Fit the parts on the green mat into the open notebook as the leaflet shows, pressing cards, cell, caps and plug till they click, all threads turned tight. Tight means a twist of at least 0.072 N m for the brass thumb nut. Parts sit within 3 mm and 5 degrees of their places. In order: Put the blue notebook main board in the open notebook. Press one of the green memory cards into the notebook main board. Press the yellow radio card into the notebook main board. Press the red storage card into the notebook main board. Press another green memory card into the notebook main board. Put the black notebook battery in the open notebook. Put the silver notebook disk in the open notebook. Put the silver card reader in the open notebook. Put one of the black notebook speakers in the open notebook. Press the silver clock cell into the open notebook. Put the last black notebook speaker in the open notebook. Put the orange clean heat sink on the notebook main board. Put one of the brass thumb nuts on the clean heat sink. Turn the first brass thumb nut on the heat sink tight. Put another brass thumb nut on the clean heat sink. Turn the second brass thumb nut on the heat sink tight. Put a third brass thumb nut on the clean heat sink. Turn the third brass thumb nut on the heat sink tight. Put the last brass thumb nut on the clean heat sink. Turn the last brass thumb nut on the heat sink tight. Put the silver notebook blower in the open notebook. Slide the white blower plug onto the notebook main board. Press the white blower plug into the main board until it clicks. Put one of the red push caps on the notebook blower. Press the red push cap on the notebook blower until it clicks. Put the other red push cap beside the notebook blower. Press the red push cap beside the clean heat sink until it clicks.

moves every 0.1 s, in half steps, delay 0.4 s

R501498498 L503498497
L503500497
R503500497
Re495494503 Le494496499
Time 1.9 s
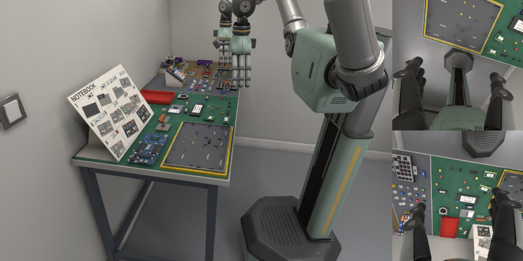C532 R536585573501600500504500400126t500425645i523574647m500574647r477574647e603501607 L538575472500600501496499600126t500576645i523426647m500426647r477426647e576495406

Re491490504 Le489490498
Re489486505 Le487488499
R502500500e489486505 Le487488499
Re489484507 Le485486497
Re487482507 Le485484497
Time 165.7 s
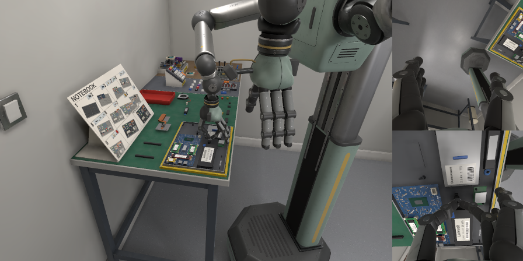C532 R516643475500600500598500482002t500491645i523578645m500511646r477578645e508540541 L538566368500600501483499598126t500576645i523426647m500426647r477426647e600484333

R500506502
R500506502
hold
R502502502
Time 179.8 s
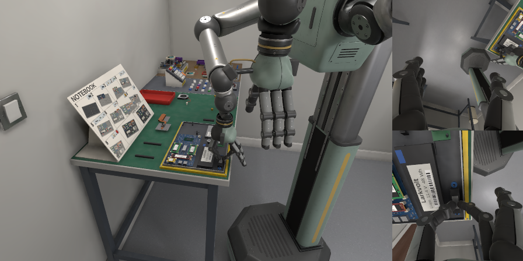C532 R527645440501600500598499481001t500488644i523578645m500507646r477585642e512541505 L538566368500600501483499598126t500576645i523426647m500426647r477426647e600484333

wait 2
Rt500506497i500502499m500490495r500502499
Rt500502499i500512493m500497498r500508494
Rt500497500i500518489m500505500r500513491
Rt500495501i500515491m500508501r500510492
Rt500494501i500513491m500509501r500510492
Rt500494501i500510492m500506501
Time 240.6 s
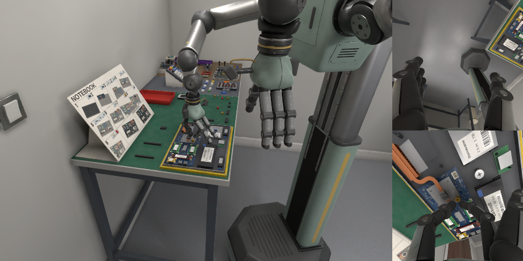C532 R498640472501600500582499443005t500488645i523601631m500510647r477602629e508539539 L538566368500600501483499598126t500576645i523426647m500426647r477426647e600484333

R540492595500508500500e521496592
R540498601500508500500e527494592
R540500601500508500500e533494591
R539500595500508500500e539494589
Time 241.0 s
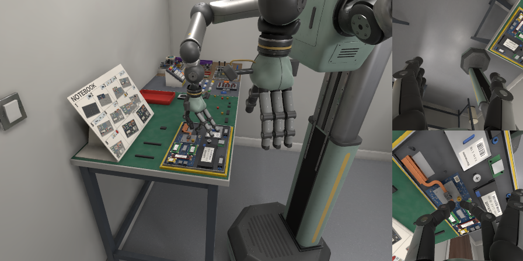C532 R502632480500600500581500441012t500484645i523601631m500514647r477602629e508532548 L538566368500600501483499598126t500576645i523426647m500426647r477426647e600484333

R542500596500508500500e547492590
R542500596500508500500
R540500597500508500500
R540500601502508500500
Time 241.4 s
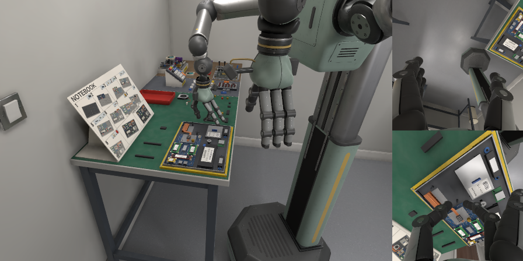C532 R510632502500600499577500436020t500480645i523601631m500518647r477602629e516531569 L538566368500600501483499598126t500576645i523426647m500426647r477426647e600484333

R542500598502508500500
R542500596500508500500
R542500598500508498500
R540498599500508500500
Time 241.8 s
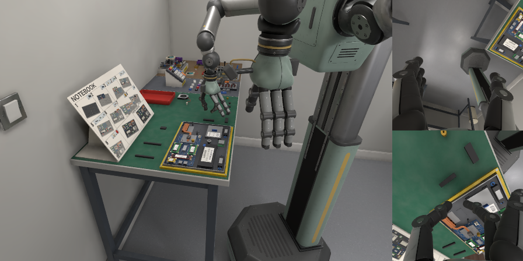C532 R519632524500600500573500432021t500480645i523601631m500518647r477602629e530529589 L538566368500600501483499598126t500576645i523426647m500426647r477426647e600484333

R542498596500510500500
R542500598500510500500
R542500596500508500500
R541498594500508500500
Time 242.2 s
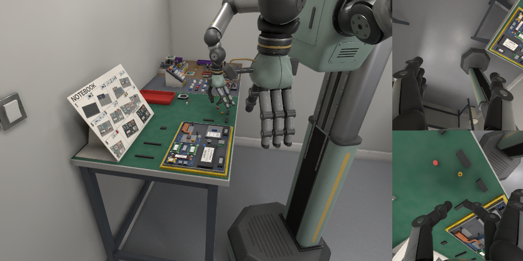C532 R527632545500600499569500427021t500480645i523601631m500518647r477602629e551525606 L538566368500600501483499598126t500576645i523426647m500426647r477426647e600484333

R541498594500508500500
R539498595502508500500e598480510
R541500594502508500500
R539502593500508500500
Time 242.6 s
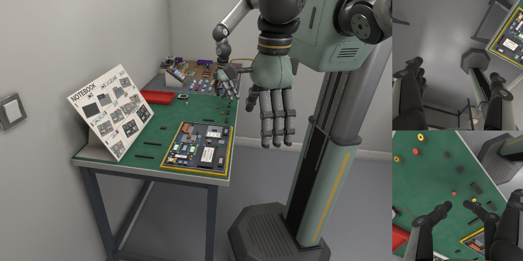C532 R536632566500600499563499423021t500480645i523601631m500518647r477602629e576520615 L538566369500600501483499598126t500576645i523426647m500426647r477426647e600484333

R534512577500506500500
R524524556500506500500
R513536531
R507544513e482512502
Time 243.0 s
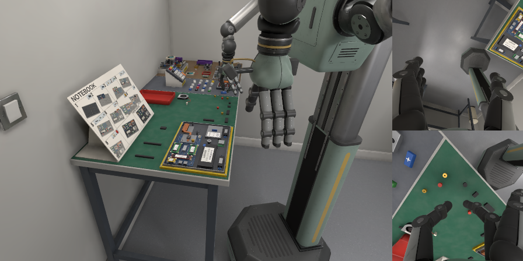C532 R545632587500600499559499419021t500480645i523601631m500518647r477602629e596515616 L538566369500600501483499598126t500576645i523426647m500426647r477426647e600484333

R504546504
R502542500
R502524500
hold
